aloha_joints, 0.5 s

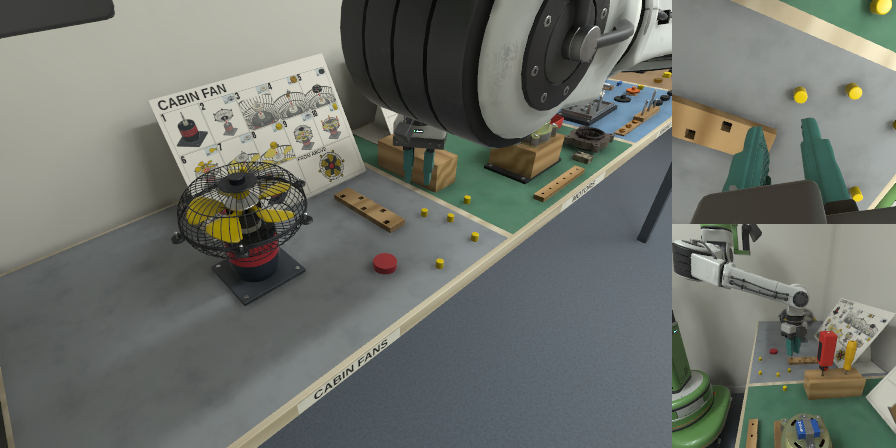R joints 92 82 -105 86 -98 74 -126, 669 -360 96, 0 0 -100, -84 -54 0, 27. Torso joints 517. Base. Camera 175 215 531, 65 -48 -59, -63 -78 -7
[1.610, 1.424, -1.837, 1.509, -1.708, 1.297, -2.202, 0.28, 0.517, 0.000, 0.000, 0.000]

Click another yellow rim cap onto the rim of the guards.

[1.622, 1.340, -1.871, 1.416, -1.763, 1.241, -2.242, 0.28, 0.518, 0.000, 0.000, 0.000]
